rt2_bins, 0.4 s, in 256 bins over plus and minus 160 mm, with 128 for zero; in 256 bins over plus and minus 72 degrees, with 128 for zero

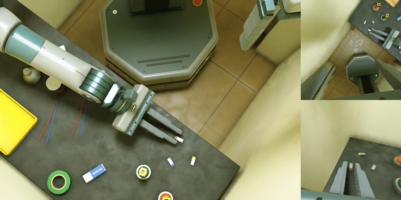R 602 -48 19, 53 71 -47, 80 -60 0, 19. L 506 128 431, 0 0 -100, 0 -100 0, 128. Camera 696 -119 944, -21 2 -98, 13 99 -1

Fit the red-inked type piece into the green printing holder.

0 129 129 125 128 128 128 216 127 127 128 128 128 128 0
